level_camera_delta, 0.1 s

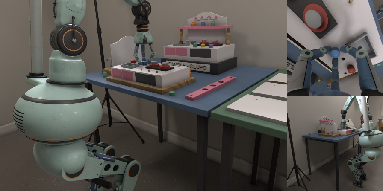R -8 203 1132, 0 100 1, -91 -1 41, 32, tips 0 -24 146, 21 12 147, -20 12 146. Base. Camera 1060, -2 32 95, 100 7 0

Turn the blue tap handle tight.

R500500500499446499501t500500501i500500500m500500500
